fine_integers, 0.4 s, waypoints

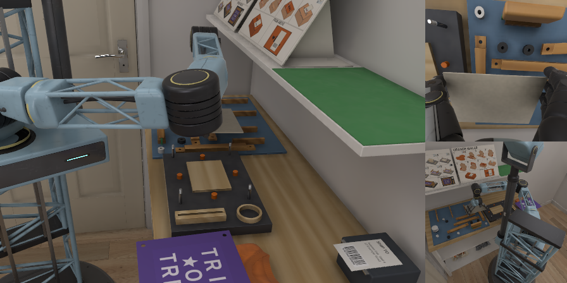R 73 606 104, -3 1 -100, -89 45 3, 152, tips 0 -111 163, 30 103 169, 0 109 166, -30 109 166. Base. Camera 1039 -95 621, -70 55 -45, 60 80 4
7342,60646,10394,16335,-26595,-318,15230,0,-11148,16330,3034,10295,16919,0,10916,16621,-3034,10872,16622,0,0,0

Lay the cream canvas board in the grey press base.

16171,52484,11801,16272,-26504,-195,15230,0,-10396,16787,3034,10263,16934,0,10171,17050,-3034,10303,16935,3,0,-2
